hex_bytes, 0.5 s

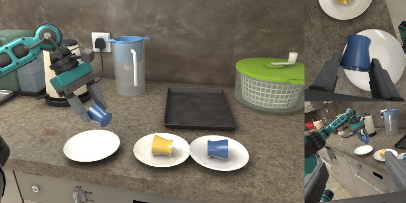R 162 146 127, -63 7 77, 77 4 63, 94. L -156 295 581, 44 89 -11, -60 20 -78, 49. Camera 1318, -1 42 91, 100 1 0

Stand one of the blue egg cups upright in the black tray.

80080080080080080000083F3CC8E29344EDB468B5
